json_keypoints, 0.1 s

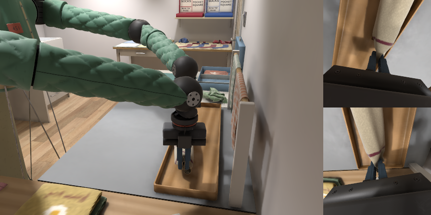R 861 -450 73, 0 0 -100, 100 7 0, 8. L 854 -193 73, 1 -1 -100, -99 -12 -1, 8. Base. Camera 875 -1063 494, -11 92 -38, 99 12 -1
{"right": {"points": [860.2, -450.3, 192.7, 846.7, -450.9, 72.7, 874.3, -448.9, 72.8]}, "left": {"points": [852.8, -192.1, 193.1, 839.7, -194.5, 73.0, 867.4, -191.1, 73.1]}, "base": [0.0, 0.0, 0.000]}

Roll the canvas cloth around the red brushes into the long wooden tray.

{"right": {"points": [850.8, -447.5, 197.4, 841.0, -448.5, 77.2, 865.4, -447.1, 77.7]}, "left": {"points": [846.5, -190.1, 197.1, 837.0, -191.8, 76.8, 861.5, -189.2, 77.4]}}
